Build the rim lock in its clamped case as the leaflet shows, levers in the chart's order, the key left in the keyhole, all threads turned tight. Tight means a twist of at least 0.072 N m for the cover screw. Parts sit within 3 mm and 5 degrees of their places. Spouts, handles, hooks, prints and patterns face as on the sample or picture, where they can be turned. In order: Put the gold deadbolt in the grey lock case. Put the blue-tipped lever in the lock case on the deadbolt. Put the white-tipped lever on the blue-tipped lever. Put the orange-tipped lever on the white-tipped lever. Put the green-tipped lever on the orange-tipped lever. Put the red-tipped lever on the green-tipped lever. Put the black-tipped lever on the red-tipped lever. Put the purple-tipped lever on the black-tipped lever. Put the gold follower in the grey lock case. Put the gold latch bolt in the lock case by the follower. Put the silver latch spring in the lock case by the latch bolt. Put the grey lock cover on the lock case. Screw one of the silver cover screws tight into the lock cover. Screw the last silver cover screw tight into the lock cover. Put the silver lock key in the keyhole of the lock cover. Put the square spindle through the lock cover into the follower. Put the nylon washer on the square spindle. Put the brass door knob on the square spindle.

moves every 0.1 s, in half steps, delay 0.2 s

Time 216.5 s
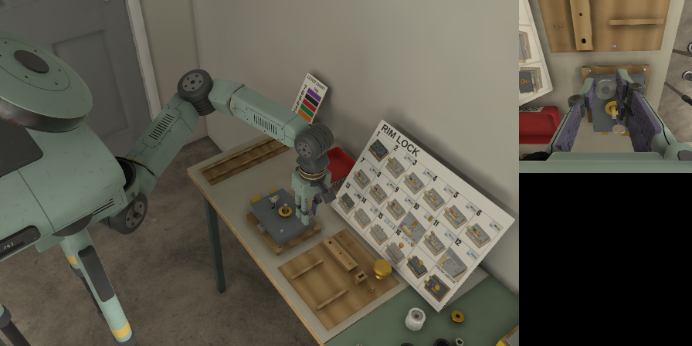C546 R528744458501600500415501447028e455689514

R464514539
R479530524
R491530511
R497520503
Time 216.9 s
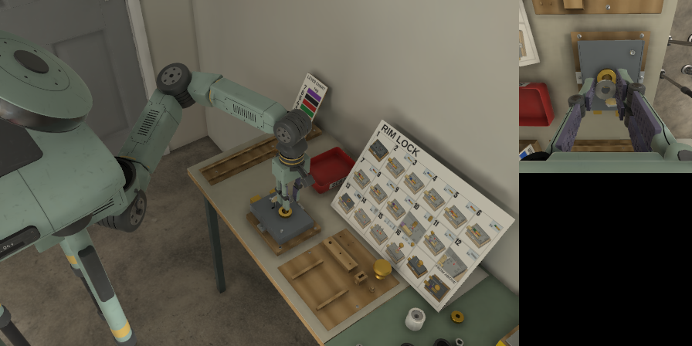C546 R519746467500600500416500446028e445691519

R500510500
hold
hold
hold
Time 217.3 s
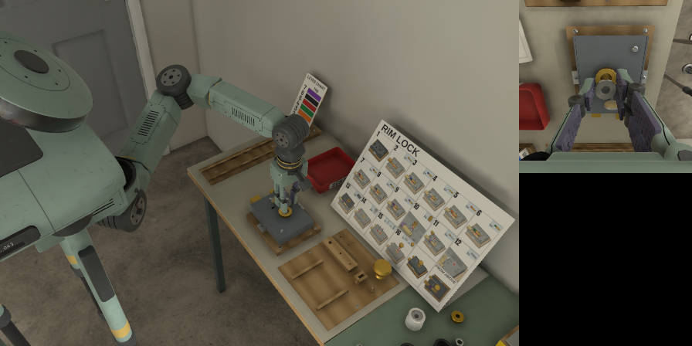C546 R519749468500600500416500446028e445692520

R500500500497498501500
R500500500496498505500
R502500501495500507500
R500502500494502508500
R500502500493500510500
